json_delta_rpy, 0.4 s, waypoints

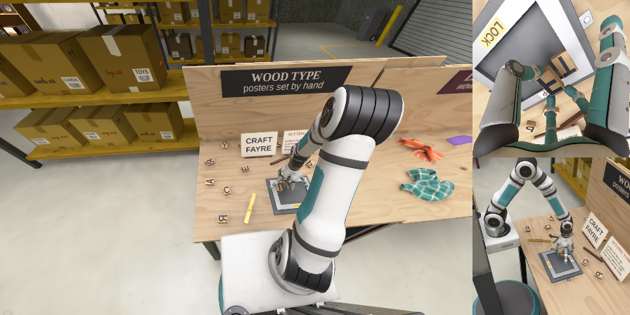R 444 -154 69, 0 0 -100, 100 -3 0, 50, tips 0 -33 146, 102 -33 138, 19 27 147, -20 27 147, -101 -33 138. Base. Camera 19 177 835, 64 -7 -77, -11 -99 0

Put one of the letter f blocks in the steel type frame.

{"arm": {"position": {"x": 0.4, "y": 0.8, "z": -1.8}, "grip": 0.23, "thumb": {"thumb_x": 0.0, "thumb_y": 3.4, "thumb_z": -1.2}, "index": {"index_x": 0.0, "index_y": 0.5, "index_z": -0.6}, "middle": {"middle_x": -1.9, "middle_y": -2.8, "middle_z": -1.1}, "ring": {"ring_x": 2.0, "ring_y": -2.7, "ring_z": -1.1}, "little": {"little_x": 0.1, "little_y": 0.1, "little_z": 0.1}}, "base": {"forward": -0.1, "left": 0.2, "turn_left": 0.0}}
